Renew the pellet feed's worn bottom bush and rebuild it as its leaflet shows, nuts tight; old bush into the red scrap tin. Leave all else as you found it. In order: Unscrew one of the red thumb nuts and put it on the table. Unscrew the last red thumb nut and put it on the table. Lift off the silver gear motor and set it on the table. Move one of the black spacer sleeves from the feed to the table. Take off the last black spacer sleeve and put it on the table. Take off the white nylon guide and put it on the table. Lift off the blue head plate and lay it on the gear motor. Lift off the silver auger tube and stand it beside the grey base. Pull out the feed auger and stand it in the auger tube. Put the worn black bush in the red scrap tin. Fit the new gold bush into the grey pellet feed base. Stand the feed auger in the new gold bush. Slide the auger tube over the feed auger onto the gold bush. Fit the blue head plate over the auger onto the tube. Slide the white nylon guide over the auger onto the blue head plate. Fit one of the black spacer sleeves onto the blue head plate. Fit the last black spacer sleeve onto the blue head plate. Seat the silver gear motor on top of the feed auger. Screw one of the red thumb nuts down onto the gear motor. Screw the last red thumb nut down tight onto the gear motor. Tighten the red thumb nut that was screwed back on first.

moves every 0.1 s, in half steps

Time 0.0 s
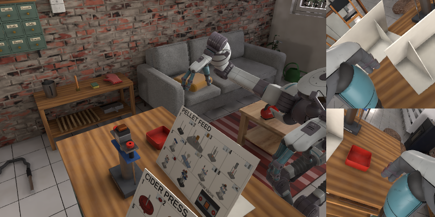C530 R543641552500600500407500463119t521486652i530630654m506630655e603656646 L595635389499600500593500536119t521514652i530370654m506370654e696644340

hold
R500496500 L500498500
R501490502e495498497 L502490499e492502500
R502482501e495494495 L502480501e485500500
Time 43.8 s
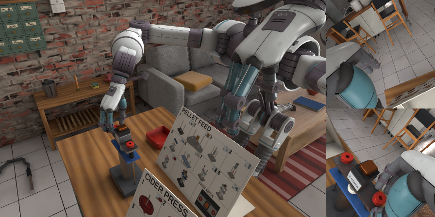C530 R447635451500600500444500417039t521528653i533588654m509588654e465575588 L536554344499600500577501564119t521514652i530370654m506370654e641577367

R500500500500570500500
R499498498501574502500
R499500498501576502500
R499502498501576502500
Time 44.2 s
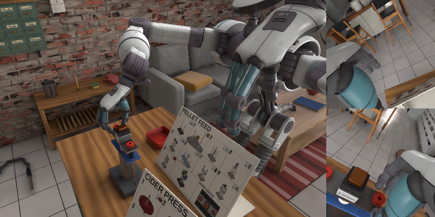C530 R447635451501600499410500456039t521528653i533588654m509588654e466570579 L537554343499600500577501564119t521514652i530370654m506370654e641577367

R500502500502576501500
R500500500502574501500e508484419
R501498498502566501500
R501498498502548501500
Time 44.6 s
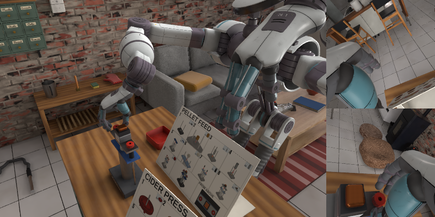C530 R447635451500600499400500507039t521528653i533588654m509588654e467568564 L536554343499600500577501564119t521514652i530370654m506370654e640577367

R500498500504528501500
R501500502502512501500
hold
hold
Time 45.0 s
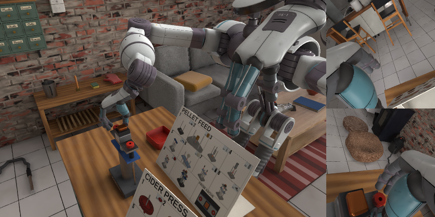C530 R447635451499600500402500519039t521528653i533588654m509588654e467568560 L537554343499600500577501564119t521514652i530370654m506370654e640577367

R500500500502500499500
hold
hold
Rt500503500i500497500m500497500
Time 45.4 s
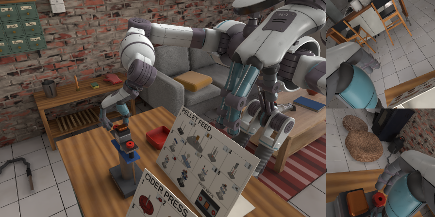C530 R447635451500600500402500519039t521528653i533588654m509588654e468568560 L537554343499600500577501564119t521514652i530370654m506370654e640577367

Rt500504500i500496500m500496500
Rt500504500i500496500m500496500
Rt500503500i500496500m500496500
Rt500503500i500496500m500496500
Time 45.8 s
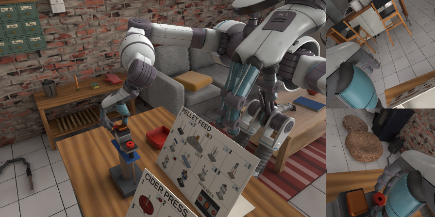C530 R447635451500600500402500519030t521532653i533583654m509584654e468568560 L537554343499600500577501564119t521514652i530370654m506370654e640577367

Rt500503500i500495500m500496500
Rt500503500i500495500m500496500
Rt500503500i500495500m500496500
Rt500498500i500495500m500496500
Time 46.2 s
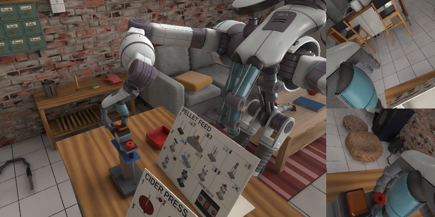C530 R447635451500600500402500519023t521535653i534578655m509578654e468568560 L537554343499600500577501564119t521514652i530370654m506370654e640577367

Rt500498500i501500500m500496500
Ri500501500m500496500
Rm500496500
R500500500t500501500i499499500m500501500
Rt501506499i499496499m500499499
Rt501509498i499495498m500497498
hold
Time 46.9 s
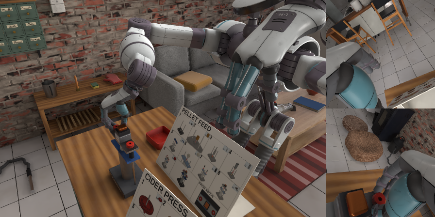C530 R447635451500600500402500519020t521535653i533576654m509574654e468568560 L537554343499600500577501564119t521514652i530370654m506370654e640577367

R499500498500494500500t500508499i500495499m500496499
R499498498500486500500t501510498i500494499
R499498498500470500500t501511497m500495498
R500500500500452500500i499494498
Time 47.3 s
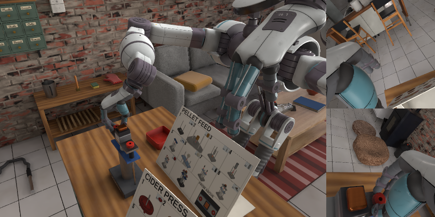C530 R447635451500600501400500504018t521536653i534575655m509574654e467568562 L537554343499600500577501564119t521514652i530370654m506370654e640577367

R500500500498442499500t501512497i499493498m500494498
R500500500498440499500
R502498499498438499500
R502498499500438500500t501514497i498493498m499494498
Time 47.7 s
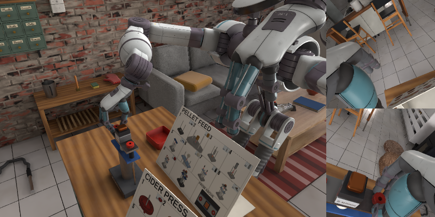C530 R447635451500600501408500461018t521536653i534575655m509574654e466569575 L536554344499600500577501564119t521514652i530370654m506370654e640577367

R502500499499438498500t501515497i498492498m499492497
R502500501498438499500t502517495i498490497e499512550
R501500502498438499500
R501500502498438499500t502516495m500492496
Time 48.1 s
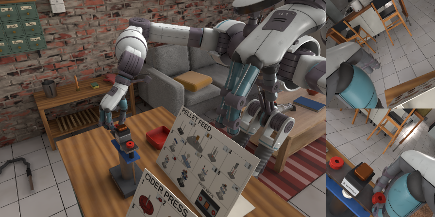C530 R447634451499600501434500425017t521537653i534576655m508574654e466571585 L537553343499600500577501564119t521514652i530370654m506370654e641577367

R501504502499446496500t502516496
R501502502499460498500
R502500501499476498500
R502496501
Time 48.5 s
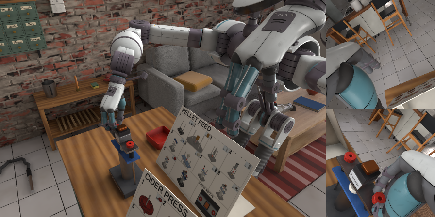C530 R447635450499600500455500411017t521537653i534576655m509573654e465575589 L536554343499600500577501564119t521514652i530370654m506370654e641577367

R502494501
R502494501
R501496502
hold
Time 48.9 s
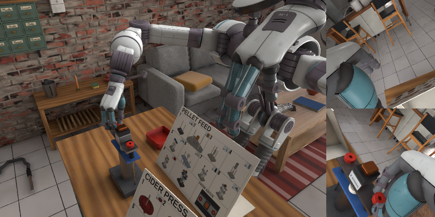C530 R447634451500600500455500411017t521537653i534576655m509573654e465575589 L536554343499600500577501564119t521514652i530370654m506370654e641577367

hold
hold
R502492501
R502486501
R502482501
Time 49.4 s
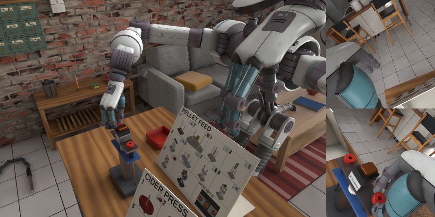C530 R447632451500600500455500411017t521537653i534575655m509573654e465574589 L536554343499600500577501564119t521514652i530370654m506370654e641577367

R500484500t502511497i498492497m500495498
hold
hold
R500500500
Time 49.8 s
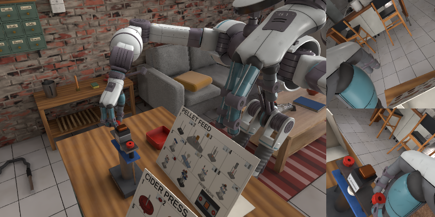C530 R447630451500600500455500411018t522536653i534575654m509573654e466573589 L537554343499600500577501564119t521514652i530370654m506370654e641577367

hold
hold
hold
R502500508500504500500
R502498516500508500500
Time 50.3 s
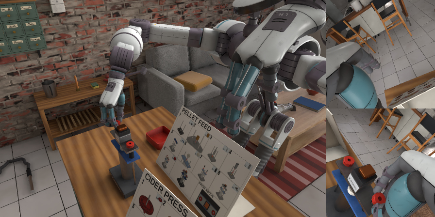C530 R447630451500600500454500411018t522536653i534575654m509573654e466573589 L537554343499600500577501564119t521514652i530370654m506370654e641577367

R503498532500516500500
R505498548500524500500
R508506564500530500500t501513497e509490554
R507514571500534500500t501515496i498492498m500494498e510490551
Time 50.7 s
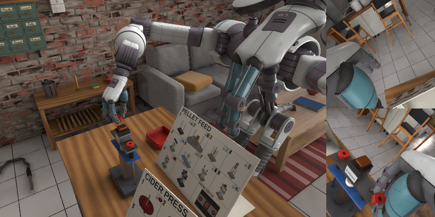C530 R449630460500600500441500419018t522536653i534575654m509573654e467572597 L537554343499600500577501564119t521514652i530370654m506370654e641577367

R508528574500538500500t501517495i498491497m500493497
R508540574500538500500i498490497
R509566568502534499500
R506584559502530499500
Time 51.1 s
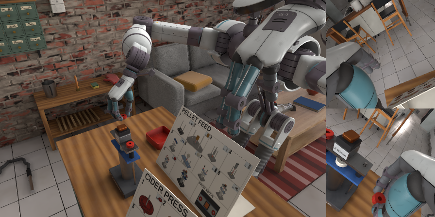C530 R450639476500600499422499438017t522536653i533575655m509573654e469574608 L537554343499600500577501564119t521514652i530370654m506370654e641577367

R506600542502522499500e500538515
R504606528502514499500
R502602514t501512497i499492497m500495498
R502598506500502500500
